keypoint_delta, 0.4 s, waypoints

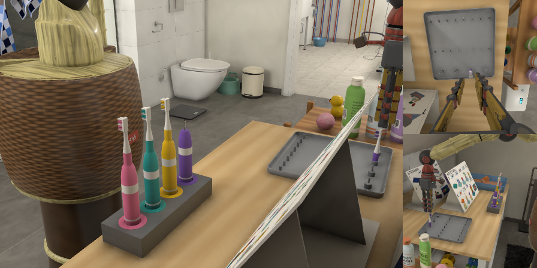R 427 329 883, -1 100 0, 48 1 88, 28. Base. Camera 1262, 0 39 92, 100 0 0

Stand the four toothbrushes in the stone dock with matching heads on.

R500589503499500502499499502
